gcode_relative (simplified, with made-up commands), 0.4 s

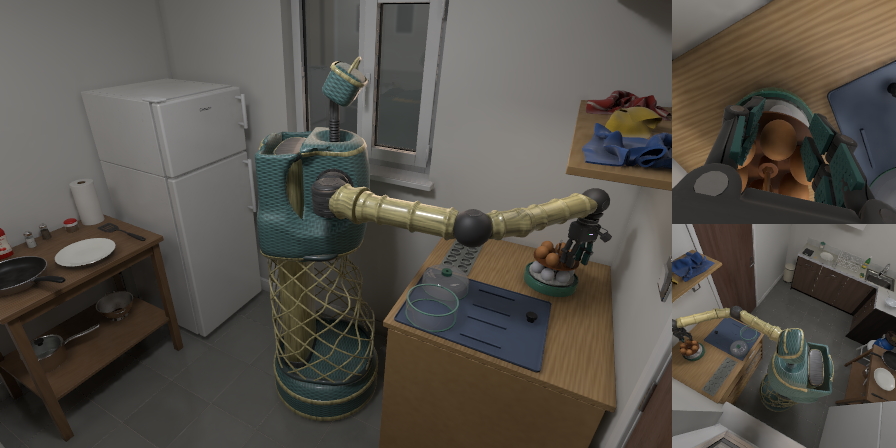R 968 -204 160, -2 -2 -100, -89 -45 3, 54. Base. Camera 319 -1563 956, -15 87 -47, 99 17 0

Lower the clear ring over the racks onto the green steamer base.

G91 G1 X-37.5 Y-16.7 Z59.2 A-0.1 B0.1 C-1.5 S53.9
